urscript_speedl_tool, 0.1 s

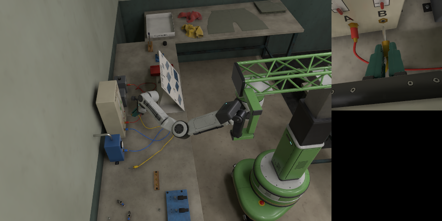R -303 1333 1188, -63 77 6, -6 -12 99, 13. Base. Camera 2252, -5 74 67, 100 6 0

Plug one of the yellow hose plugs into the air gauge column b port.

speedl(in_tool([0.000, 0.000, 0.000, 0.00, 0.00, 0.00]), a=5)
rq_move(255)
set_base([0.000, 0.000, 0.00])
